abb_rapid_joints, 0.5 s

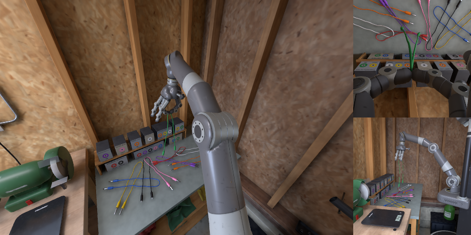R joints -1 31 16 45 -48 129 -150, 655 120 411, 2 12 -99, -45 89 10, 0, tips 0 -13 159, 30 94 177, 0 8 162, -30 94 177. Torso joints 642. Base. Camera 30 147 737, 86 -9 -50, -11 -99 0
MoveAbsJ [-0.8,30.5,15.8,44.5,-48.3,129.5,-149.6], vmax, fine, tool0;
g_MoveTo 0.0;
Set_thumb [0.0,-12.6,158.5];
Set_index [30.3,94.2,176.9];
Set_middle [0.0,8.2,161.9];
Set_ring [-30.3,94.3,176.9];
Set_torso [641.8];
Set_base [0.0,0.0,0.0];

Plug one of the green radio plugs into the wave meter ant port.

Set_thumb [0.0,-6.3,155.1];
Set_middle [0.0,-3.9,154.5];
Set_ring [-30.3,94.2,176.9];
